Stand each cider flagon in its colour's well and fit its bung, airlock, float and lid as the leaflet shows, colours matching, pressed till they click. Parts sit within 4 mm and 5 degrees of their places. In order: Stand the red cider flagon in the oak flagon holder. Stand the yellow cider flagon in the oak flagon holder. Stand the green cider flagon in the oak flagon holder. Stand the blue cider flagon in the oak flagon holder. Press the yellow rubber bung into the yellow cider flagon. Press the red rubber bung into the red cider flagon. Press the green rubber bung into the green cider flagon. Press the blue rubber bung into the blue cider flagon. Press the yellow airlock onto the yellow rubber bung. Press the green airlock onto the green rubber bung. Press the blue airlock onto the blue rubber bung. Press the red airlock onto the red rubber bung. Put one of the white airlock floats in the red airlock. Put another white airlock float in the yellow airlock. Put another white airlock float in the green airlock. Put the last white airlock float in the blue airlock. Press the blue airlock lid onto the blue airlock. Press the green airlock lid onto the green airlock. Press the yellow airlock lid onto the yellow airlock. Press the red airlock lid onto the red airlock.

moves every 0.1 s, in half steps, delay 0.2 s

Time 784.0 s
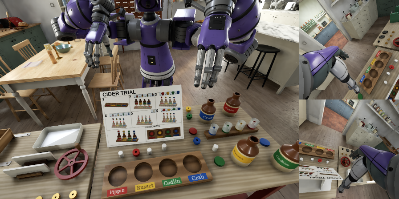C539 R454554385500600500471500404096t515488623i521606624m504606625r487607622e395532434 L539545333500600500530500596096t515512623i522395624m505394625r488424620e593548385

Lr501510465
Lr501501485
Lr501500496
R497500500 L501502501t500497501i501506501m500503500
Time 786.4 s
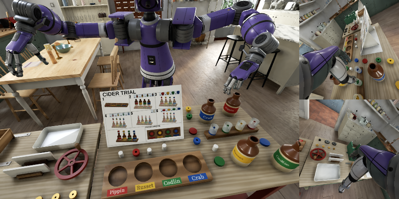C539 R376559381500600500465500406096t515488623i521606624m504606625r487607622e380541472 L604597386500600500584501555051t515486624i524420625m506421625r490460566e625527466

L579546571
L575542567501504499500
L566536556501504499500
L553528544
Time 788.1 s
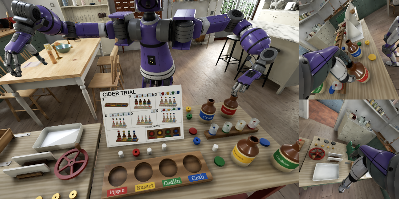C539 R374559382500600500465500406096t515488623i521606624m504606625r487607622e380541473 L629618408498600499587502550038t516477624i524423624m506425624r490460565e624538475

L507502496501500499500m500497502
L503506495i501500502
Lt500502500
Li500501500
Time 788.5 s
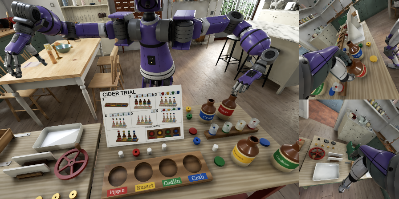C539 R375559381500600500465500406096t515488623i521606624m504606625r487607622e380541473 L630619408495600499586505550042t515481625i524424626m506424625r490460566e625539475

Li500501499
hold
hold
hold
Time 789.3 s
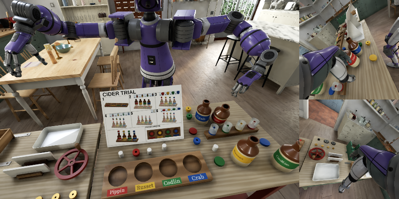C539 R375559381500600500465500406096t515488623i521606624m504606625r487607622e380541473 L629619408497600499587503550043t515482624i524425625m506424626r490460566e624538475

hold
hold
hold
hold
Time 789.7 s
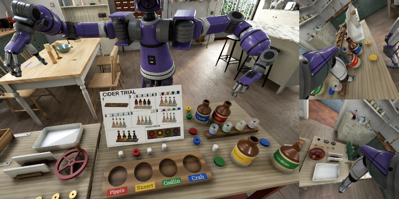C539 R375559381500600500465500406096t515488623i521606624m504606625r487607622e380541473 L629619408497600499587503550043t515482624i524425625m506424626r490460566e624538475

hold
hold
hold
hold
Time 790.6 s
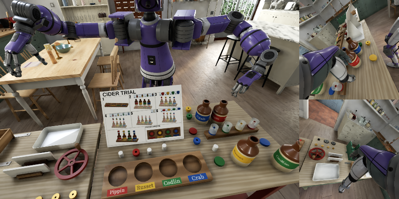C539 R375559381500600500465500406096t515488623i521606624m504606625r487607622e380541473 L629619408497600499587503550043t515482624i524425625m506424626r490460566e624538475

L464478478500506497500
L452472470500506497500
L439472458501504499500
L428474452501504499500
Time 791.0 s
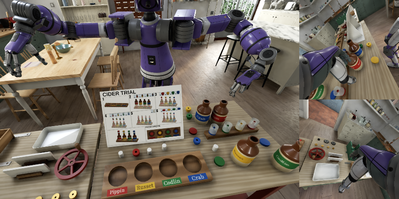C539 R375559381500600500465500406096t515488623i521606624m504606625r487607622e380541473 L623615404499600499588502547055t515488624i524418625m506418626r490460566e624535474

L428486455501504499500
L433496461500504500500
L448504471500504500500
L467506481
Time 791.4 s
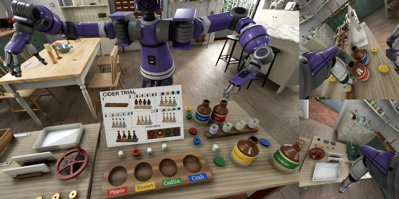C539 R375559381500600500465500406096t515488623i521606624m504606625r487607622e380541473 L608611394500600500590500544056t515489624i524418625m506418626r490460566e626533468

L485504492
L495502497
hold
hold
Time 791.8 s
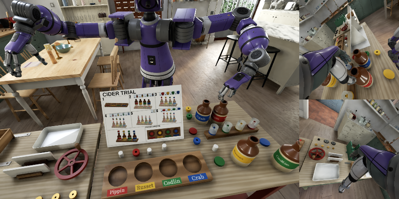C539 R375559381500600500465500406096t515488623i521606624m504606625r487607622e380541473 L604612392500600500590500543056t515489624i524418625m506418626r490460566e626533465

L500512500
L500526500
L500542500
L500550500
L500546500
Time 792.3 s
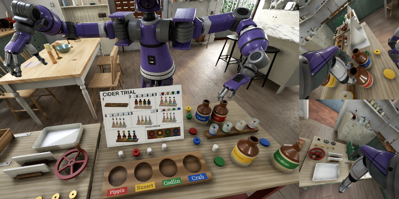C539 R375559381500600500465500406096t515488623i521606624m504606625r487607622e380541473 L603616392500600500590500543056t515489624i524418625m506418626r490460566e627534463

L501534499t500497500i500503500m500503500
L500522500t501493500m500503499
L500512500t500498500i500502500
hold
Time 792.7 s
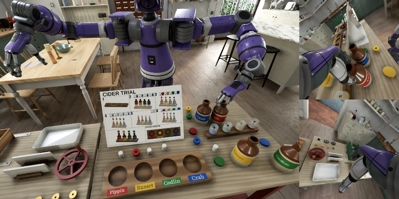C539 R375559381500600500465500406096t515488623i521606624m504606625r487607622e380541473 L604625391500600500590500543053t515487624i524419625m506419626r490460566e628537460

hold
Lt500498500i500503500m500502500
Lt500496500i500505500m500504500
Lt500496500i500505500
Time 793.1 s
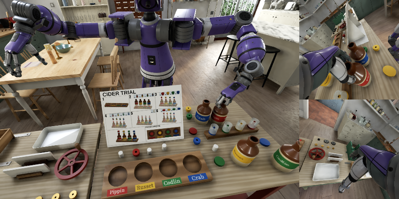C539 R375559381500600500465500406096t515488623i521606624m504606625r487607622e380541473 L604626391500600500590500543049t515485624i524421625m506421625r490460566e628537460

Lt500496500i500505500m500504501
Lt500496500i500505500m500504501
Lt500496500i500505500m500505500
Lt500496500i500505500m500506500
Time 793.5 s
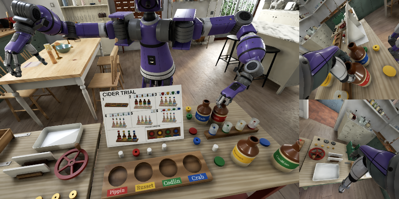C539 R375559381500600500465500406096t515488623i521606624m504606625r487607622e380541473 L604626391500600500590500543038t515480624i524428625m506427626r490460566e628537460

Lt500496500i499500500m500506500
Lt500499500i499501500m500501500
Lt501481495i499510497m500508496r500500499
Lt503467488i498518495m499515493r500500497
Lt504466487i498519494m499517493
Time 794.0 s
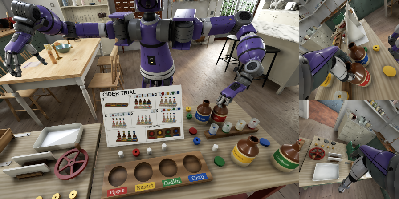C539 R375559381500600500465500406096t515488623i521606624m504606625r487607622e380541473 L603626391500600500590500543032t515477624i524430625m506431626r490460566e628537460

L500498500t504466487i498520494m499517493r500500497
L500486500r500500497
L500472500
L501450499t505462484i497522493m500519492r500500497
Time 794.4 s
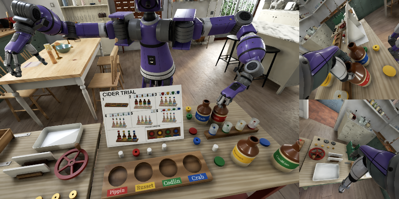C539 R375559381500600500465500406096t515488623i521606624m504606625r487607622e380541473 L604625392500600500590500543029t515475624i525431625m505432625r490460562e628537460

L504428496500496500500t505458481i496524492m500521491
L508410485500488500500t506454477i496526491m500523490r500499497
L507402475500482500500i496526490
L495404461500476500500m499523489r500499498
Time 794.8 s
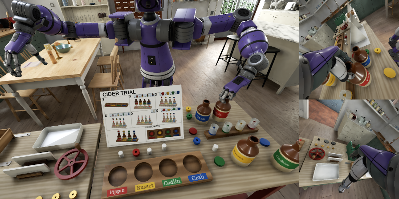C539 R375559381500600500465500406096t515488623i521606624m504606625r487607622e380541473 L605612390500600500588500547029t515475624i525431625m506432625r490459558e626533465

L473412449499474501500r500499499
L444430443499478501500
L423450440500482500500t508454477r500499499
L407470441500486500500
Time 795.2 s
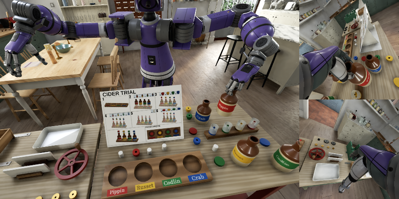C539 R375559381500600500465500406096t515488623i521606624m504606625r487607622e380541473 L600595381500600500579500561028t514475624i526432625m508432625r490458557e626527463

L400484444499490501500
L397494447
L397500450499496501500
L397504453
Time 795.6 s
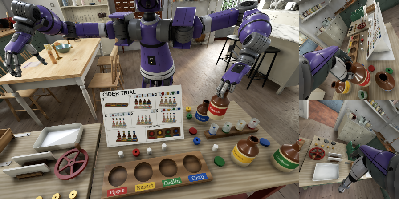C539 R375559381500600500465500406096t515488623i521606624m504606625r487607622e380541473 L580592369500600500575500566028t514475624i527432625m508432625r490457556e626526449

L397506453
L398508454t509454476
L398512454500498500500
L394512453
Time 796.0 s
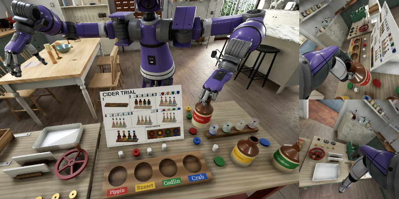C539 R375559381500600500465500406096t515488623i521606624m504606625r487607622e380541473 L558594359500600500574500567028t515475624i527432625m508432625r490457556e625535429

L397512453499498501500
L398512454e440572409
L401514454
L399514453
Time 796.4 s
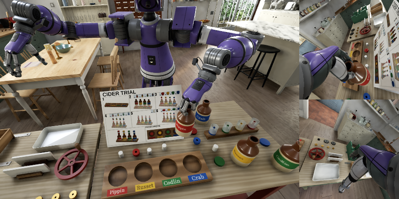C539 R375559381500600500465500406096t515488623i521606624m504606625r487607622e380541473 L536598349500600501573500568028t517475624i527431625m508432625r490457556e615554408

L399516453499498499500
L399514453
L399514453499498501500
L401514452499498501500
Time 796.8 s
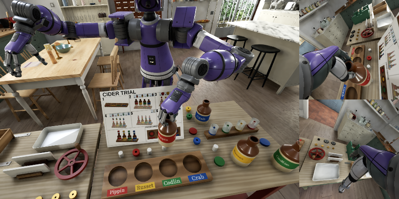C539 R375559381500600500465500406096t515488623i521606624m504606625r487607622e380541473 L515602338500600500572499569028t518475624i527431625m507432625r490457556e597565392

L401516449497496500500
L401514446497496500500
L404514446499496501500
L403512445499494501500e390494469
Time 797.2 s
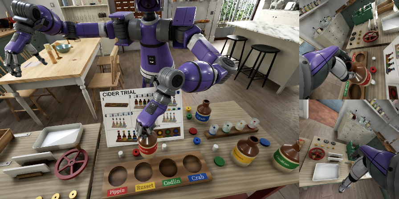C539 R375559381500600500465500406096t515488623i521606624m504606625r487607622e380541473 L494606328500600500571500571028t518475624i527431625m507432625r490457556e575570382

L401512443497494500500e385488476
L414508445497492500500e390484485
L424508450497492500500t504454476i493527489e394482492
L444504458497494500500e418480498
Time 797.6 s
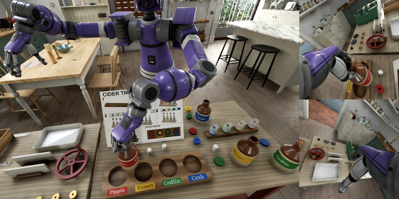C539 R375559381500600500465500406096t515488623i521606624m504606625r487607622e380541473 L474610316500600501567499574028t519475624i527431625m507432625r490457556e551569377

L462504469497496500500e439484501
L483508483e470494502
L496508493t502454477i499527490e490500504
Le501502501
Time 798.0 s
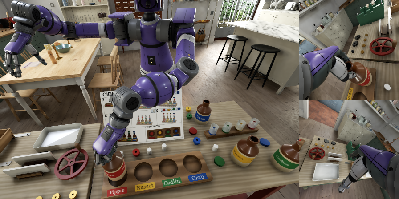C539 R375559381500600500465500406096t515488623i521606624m504606625r487607622e380541473 L465613310500600500565500576029t520475624i521430625m507433625r490457556e537566377

L503498500
Lt501454477m499521490
hold
L500494500
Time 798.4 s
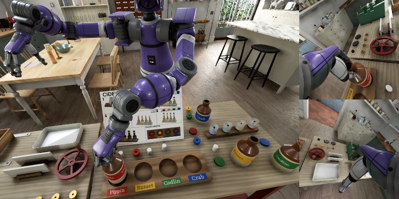C539 R375559381500600500465500406096t515488623i521606624m504606625r487607622e380541473 L465614310500600500565500576029t519475624i522430625m507433625r490457556e537567377

Lt501454477
L500498500
L501504499
L501510499
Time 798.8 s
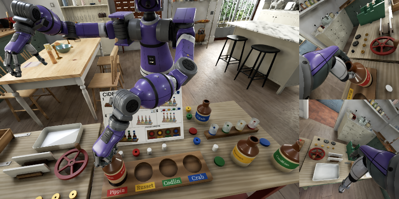C539 R375559381500600500465500406096t515488623i521606624m504606625r487607622e380541473 L465614309500600500565500576029t517475624i522431625m507432625r490457556e537567377

L501512499497498500500
L501512499
L500512500
L500514500t503455477m498523489
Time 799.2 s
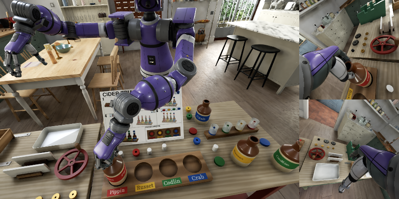C539 R375559381500600500465500406096t515488623i521606624m504606625r487607622e380541473 L466618309501600499564501577029t515475624i522431625m507432625r490457556e537568378

L499516501
L501512501
hold
hold
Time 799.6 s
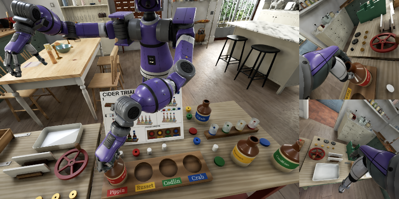C539 R375559381500600500465500406096t515488623i521606624m504606625r487607622e380541473 L465622309501600499564501577029t514475624i522431625m506432625r490457556e536570379

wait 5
L499496501
L499502501t503465486i499520494m500518492
L499504501t501487497i500507499m500506498
L501504501t500501500i500499500m500499500
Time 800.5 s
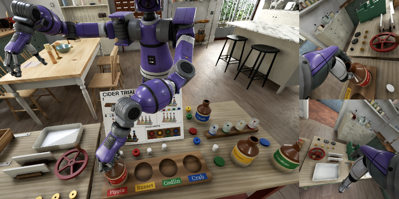C539 R375559381500600500465500406096t515488623i521606624m504606625r487607622e380541473 L465622309500600499564501577029t513475624i522431625m506432625r490457556e536570379

Lt500501500i499499500
Lt500501500i499498500m500498500
L500500500t500500499i499497500m500498500
L500500500t501505500i500494500m500495500r500501502
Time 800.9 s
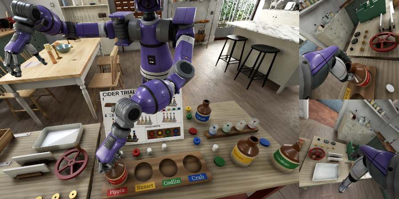C539 R375559381500600500465500406096t515488623i521606624m504606625r487607622e380541473 L465622309500600498564501577034t513478624i522429626m506430626r490457556e536570379

L500488500t502510500i501490500m500490500r500501505
L500474500t502512500i501489500m500489500r500502506
L500458500t501507500i501494500m500493500r500502506
L501450501t500502500i501499499r500501505
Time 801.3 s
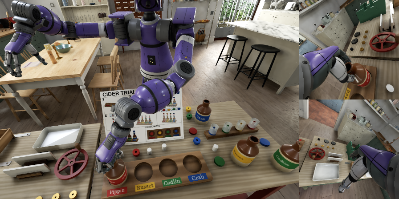C539 R375559381500600500465500406096t515488623i521606624m504606625r487607622e380541473 L465621309500600499564501577049t514485624i522421626m506422626r490459559e536569378

L507460502t500499500m500500499
L514476504
L536486508503502500500r500500501
L563488514503506500500e575504495
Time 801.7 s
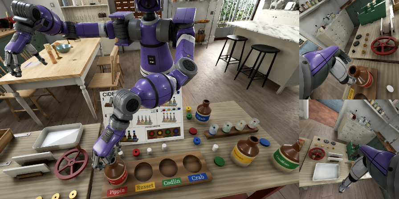C539 R375559381500600500465500406096t515488623i521606624m504606625r487607622e380541473 L466612309500600498564501577057t515489624i523418625m506418625r490460565e539567377

L595488517500508500500e608506501
L618490521500512500500e624508510
L630492523501514501500e628506520
L630498523503516500500
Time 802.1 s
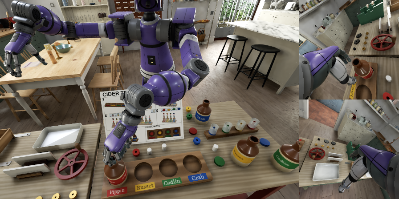C539 R375559381500600500465500406096t515488623i521606624m504606625r487607622e380541473 L481610312500600498567501574056t515489624i524418625m506418625r490460566e560568377

L635500522503516500500
L633502521503516500500
L636502518501518499500
L636504518501518499500
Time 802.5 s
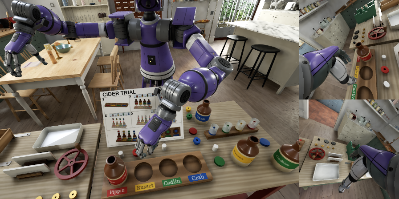C539 R375559381500600500465500406096t515488623i521606624m504606625r487607622e380541473 L508609317500600499575501566056t515489624i524418625m506418625r490460566e583568385

L634506518503518500500
L635508519501518501500
L634508518500516500500
L632508516501514499500e553472544
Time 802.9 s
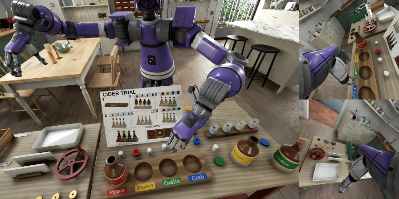C539 R375559381500600500465500406096t515488623i521606624m504606625r487607622e380541473 L536610321500600499583501556056t515489624i524418625m506418625r490460566e601565395

L634506515501514499500
L635506517501514499500
L634506518501512499500
L631504518500512500500
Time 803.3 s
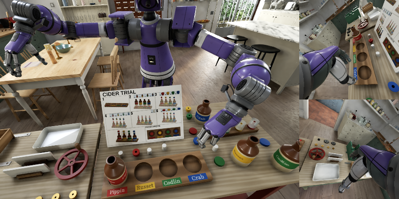C539 R375559381500600500465500406096t515488623i521606624m504606625r487607622e380541473 L564611325500600499588500547056t515489624i524418625m506418625r490460566e610560404

L624504516500510500500
L617504514501508499500
L597500513501504499500
L577500512
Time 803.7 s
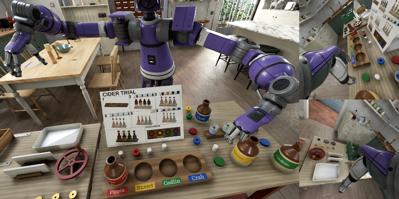C539 R375559381500600500465500406096t515488623i521606624m504606625r487607622e380541473 L591612328499600499592501540056t515489624i524418625m506418625r490460566e614558408

L559498509
L537498505
L518500503
hold
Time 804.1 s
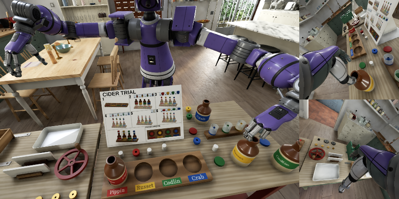C539 R375559381500600500465500406096t515488623i521606624m504606625r487607622e380541473 L606612331499600499592501539056t515489624i524418625m506418625r490460566e613558407

hold
L500500500
L500502500
L500512500
L501526499
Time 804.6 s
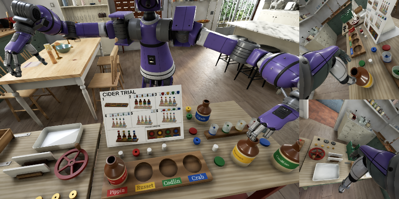C539 R375559381500600500465500406096t515488623i521606624m504606625r487607622e380541473 L608612331500600500592500539056t515489624i524418625m506418625r490460566e613558407

L501542499
L499552499
L500548500
L500536500t500497500i500503500m500502500
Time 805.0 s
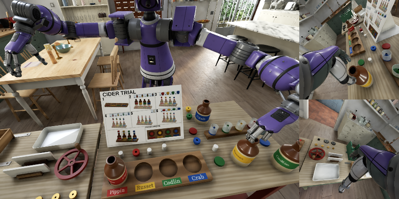C539 R375559381500600500465500406096t515488623i521606624m504606625r487607622e380541473 L608619331500600500592500539056t515489624i524418625m506418625r490460566e611561405

L500522500t500495500i500502500
L500510500t501485499i500507500m500507499r500499498
L500504500t500497500i500502500m500501500r500499500
Lt500503500i500500501r500500501
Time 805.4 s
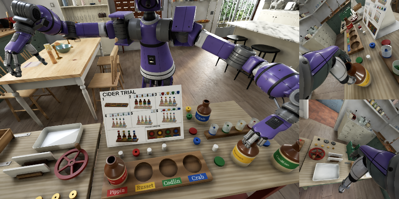C539 R375559381500600500465500406096t515488623i521606624m504606625r487607622e380541473 L608625331500600500592500539050t515485624i524420625m506420625r490460566e610564405

hold
Lt500498500i500502500m500502500
Li500505499m500504500
Li500506499m500504500
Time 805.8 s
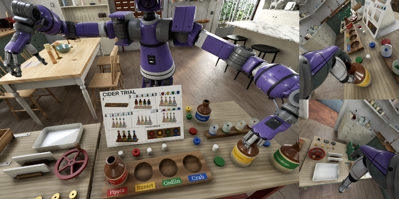C539 R375559381500600500465500406096t515488623i521606624m504606625r487607622e380541473 L608626331500600500592500539049t515485624i524421626m506421625r490460566e610564405

Lt500496500i500505500m500504500
Lm500504500
Lt500497500i500503500m500504500
Lt500497500i500504500m500504500
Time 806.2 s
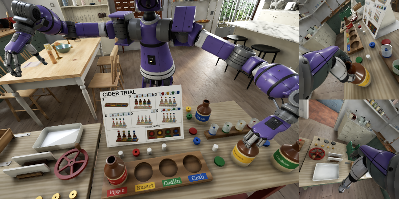C539 R375559381500600500465500406096t515488623i521606624m504606625r487607622e380541473 L608626331500600500592500539037t515479624i524428625m506426625r490460566e610564405

Lt500496500i500504500m500504500
Lt500501500i500499500m500499500
Lt501482496i499508498m500507498r500500498
Lt503464487i498517495m500516494r500500497
Lt505453477i497524492m499523490r500500497
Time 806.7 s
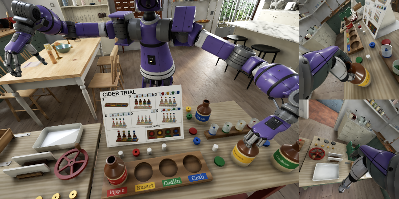C539 R375559381500600500465500406096t515488623i521606624m504606625r487607622e380541473 L608626331500600500592500539032t515477624i524430625m506429625r490460566e610564405

L500498500t505455478r500500497
L499486499t505454477i497525491m499524489r500500497
L499474499t505455477r500500497e510482502
L497468497r500500497
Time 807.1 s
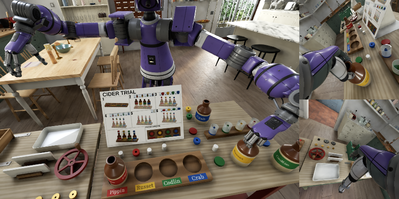C539 R375559381500600500465500406096t515488623i521606624m504606625r487607622e380541473 L608625331500600500592500539028t516474624i524431625m504431625r490460562e610564405

L490470498
L471468494500502500500i496526490m503522490r500499497
L448468487
L423468483
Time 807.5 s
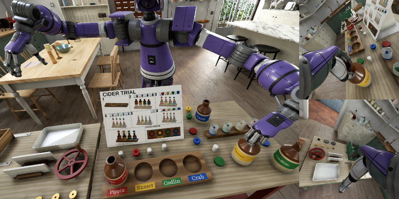C539 R375559381500600500465500406096t515488623i521606624m504606625r487607622e380541473 L606620330500600500592500539028t515474624i525431625m504431625r490459558e611560406

L405468480r500499499
L394468479
L389470478
L385474479
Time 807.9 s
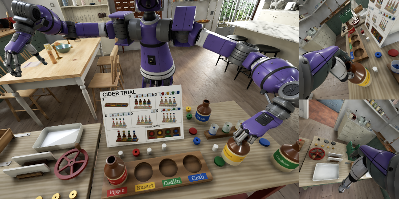C539 R375559381500600500465500406096t515488623i521606624m504606625r487607622e380541473 L587614326501600500592499538028t514474624i527432625m507430625r490458556e611560405

L388478479e473506470
L386482480500498503500t509455477m498524489r500499499e468508467
L385484482e463510464
L386488483e457512463
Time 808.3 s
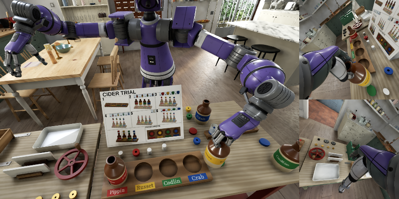C539 R375559381500600500465500406096t515488623i521606624m504606625r487607622e380541473 L563611321500600500592500539028t514474624i527432625m507430625r490457556e605562398

L386492486e451514463
L383494486499498501500e446512460
L385498487
L383500489
